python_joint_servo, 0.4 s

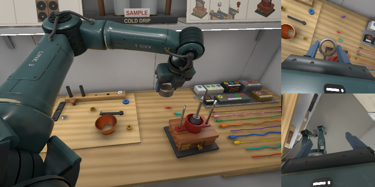R joints -3 117 35 124 -51 98 -134, 291 -299 1080, 0 0 -100, 0 -100 0, 110. L joints 112 37 -104 104 -99 96 110, 506 211 984, 32 34 -88, 73 -69 -1, 57. Torso joints 314. Base. Head 35 35. Camera 102 50 1258, 67 46 -58, 57 -82 0
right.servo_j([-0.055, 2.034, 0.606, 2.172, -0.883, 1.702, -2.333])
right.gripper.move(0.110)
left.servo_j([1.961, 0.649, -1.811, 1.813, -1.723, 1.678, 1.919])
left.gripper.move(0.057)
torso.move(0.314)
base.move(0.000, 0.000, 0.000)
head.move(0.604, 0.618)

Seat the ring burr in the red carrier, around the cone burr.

right.servo_j([-0.054, 2.033, 0.606, 2.172, -0.882, 1.702, -2.333])
left.servo_j([2.007, 0.336, -1.736, 1.574, -1.612, 1.760, 1.974])
left.gripper.move(0.047)
head.move(0.603, 0.618)
